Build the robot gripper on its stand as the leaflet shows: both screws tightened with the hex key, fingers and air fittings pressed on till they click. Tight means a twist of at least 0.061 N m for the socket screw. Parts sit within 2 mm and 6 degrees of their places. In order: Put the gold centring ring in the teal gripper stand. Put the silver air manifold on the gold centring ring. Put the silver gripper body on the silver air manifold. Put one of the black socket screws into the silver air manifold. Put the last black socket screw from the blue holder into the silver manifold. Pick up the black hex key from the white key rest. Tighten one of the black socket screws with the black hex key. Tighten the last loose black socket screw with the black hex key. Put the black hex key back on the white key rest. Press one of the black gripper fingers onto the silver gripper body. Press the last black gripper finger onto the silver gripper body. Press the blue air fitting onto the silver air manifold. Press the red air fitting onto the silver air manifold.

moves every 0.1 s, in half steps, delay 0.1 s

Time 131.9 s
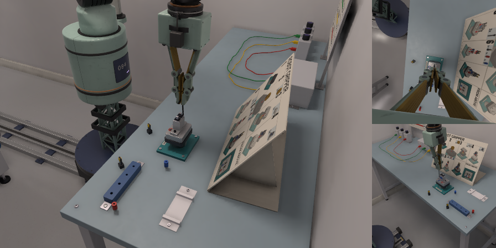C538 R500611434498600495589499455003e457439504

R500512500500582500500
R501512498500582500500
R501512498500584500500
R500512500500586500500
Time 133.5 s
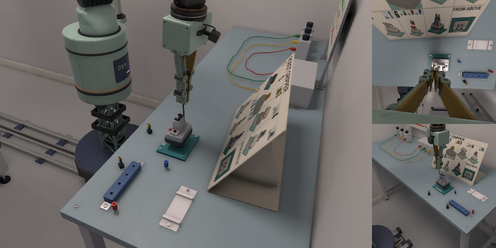C538 R500611434496600503456500410003e458442501

R498500499499412502500
R498500499498412499500
R499500502498412499500
R499500502497414501500
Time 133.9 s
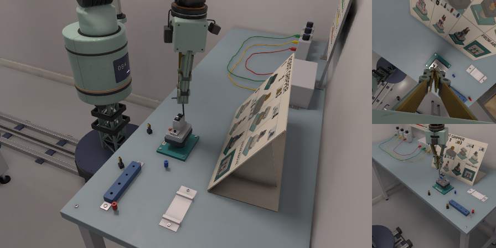C538 R500611434496600499519500402003e458441502

R500500500499416502500
R500500500499420502500
R500500500500422500500
R500500500500422500500
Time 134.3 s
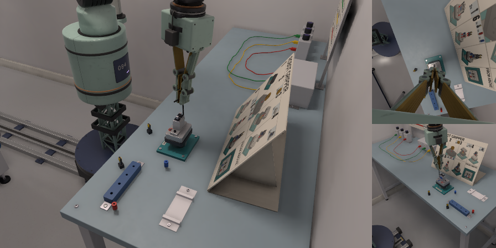C538 R500611434497600496572500431003e458439504

R498500499500422500500
R498500499500424500500
R500500500500426500500
R500500500500426500500
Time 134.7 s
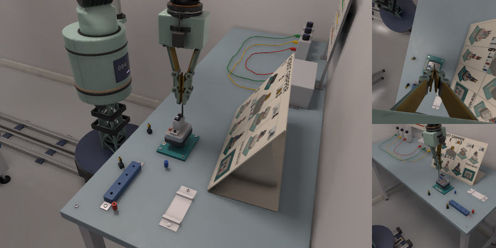C538 R500610434499600494598500481003e456439504

R500502500500426500500
R497500501500426500500
R500500500500426500500
R500500500500428500500
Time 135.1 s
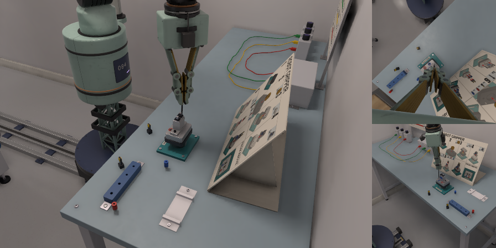C538 R500611434502600495594500535003e455438504

R500500500500428500500
R498502499500426500500
R500500500500424500500
R500500500503424499500
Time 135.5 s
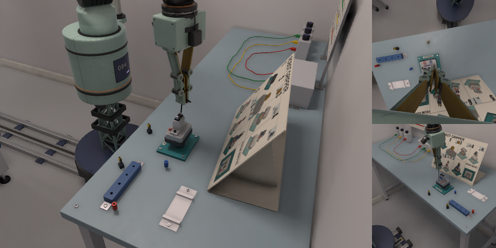C538 R500611434504600496562500579003e454438504

R500500500502424501500
R500502500500424500500
R501500498500424500500
R499500497500422500500
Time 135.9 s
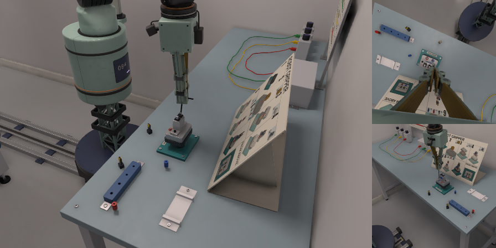C538 R500611435505600500510500600003e454439502

R498502499500422500500
R500500500500430500500
R500500500500460500500
R500502500500488500500
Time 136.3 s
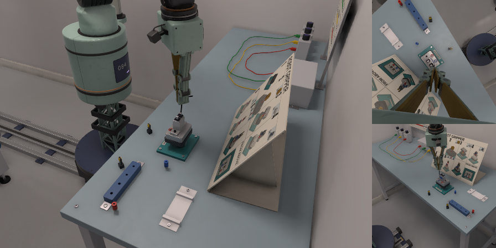C538 R500611434504600503459500591003e454440501

hold
hold
R501496498500500500500
R501494498
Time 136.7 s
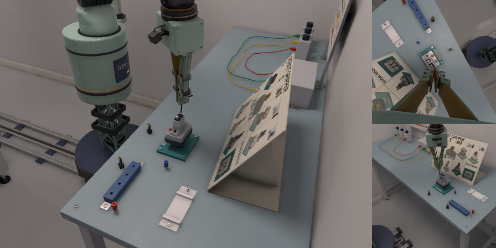C538 R500611434505600503457500590003e454440500

R500498500
R500504500
R501506498500498500500
hold
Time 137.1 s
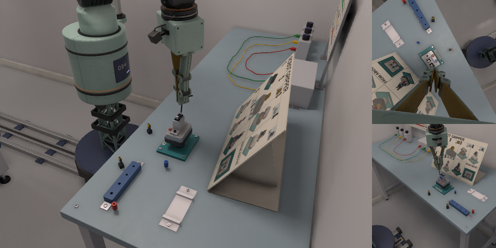C538 R500611434505600503457500590003e454440500

R500500500
hold
R500500500498506499500
R500502500500534500500
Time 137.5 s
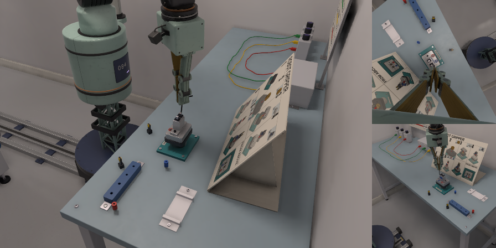C538 R500611434505600503457500590003e454440500

R499502502500564500500
R499502502500578500500
R499502502500578500500
R500502500502576501500
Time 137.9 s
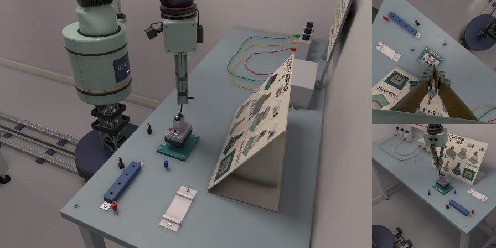C538 R500611434506600500501500600003e453439501

R500502500502576501500
R502502501500576500500
R502502501500576500500
R501502503500576500500
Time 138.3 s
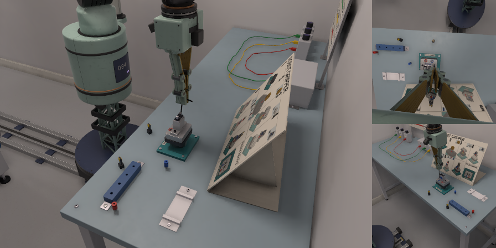C538 R500611434504600497554500584003e454439503

R500502500501574498500
R501502503501574498500
R500502500500574500500
R502502501500574500500
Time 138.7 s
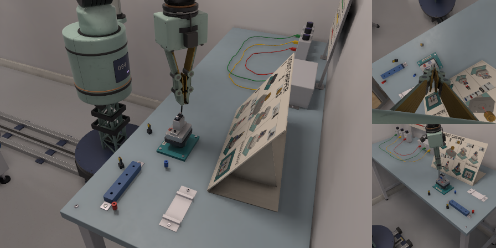C538 R500611434503600495590500543003e455438504

R502502501500574500500
R500502500501576498500
R500502500501576498500
R501502498500576500500
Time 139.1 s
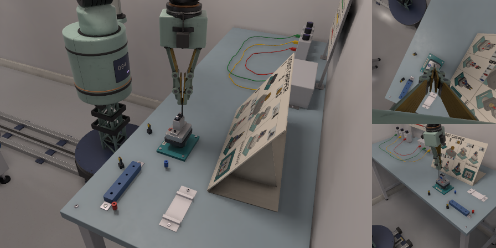C538 R500611434500600495599500488003e456438504

R503502499500576500500
R503502499498578499500
R503502499499578497500
R503502499499580497500
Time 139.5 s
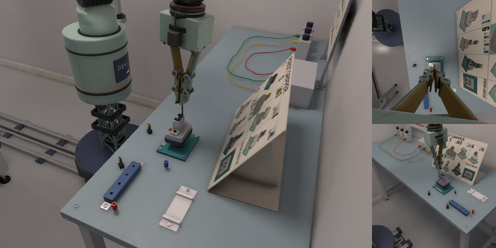C538 R500611434496600496577500436003e458439504

R501502498498582499500
R501502498498584499500
R504502498498584499500
R502502497498584499500
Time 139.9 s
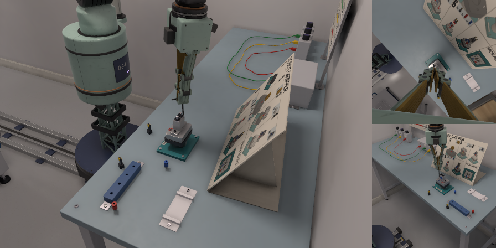C538 R500611434495600499527500404003e459441502

R501502498498586499500
R499502497498588499500
R499502497498588499500
R499502497497590501500
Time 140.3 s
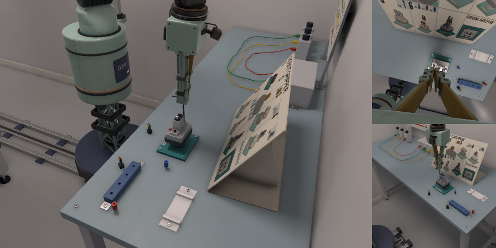C538 R500611434495600502464501407003e459442501

R499502497497578501500
R498502496500552500500
R498498496500524500500
R499492497499502502500
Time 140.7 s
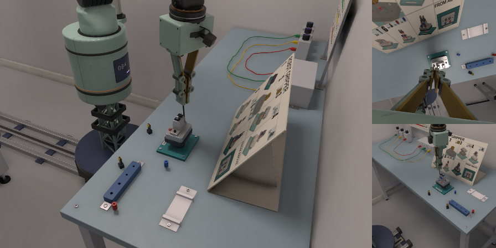C538 R500611434497600505425501434003e458442499

R500488500496474502500
R502492501496440502500
R500498500499418502500
R500502500502412501500
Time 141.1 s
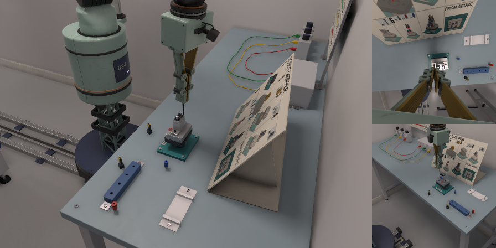C538 R500609434496600502446499416003e458441501

R500500500502414501500
R499500502500414500500
R499500502500414500500
R500500500500416500500
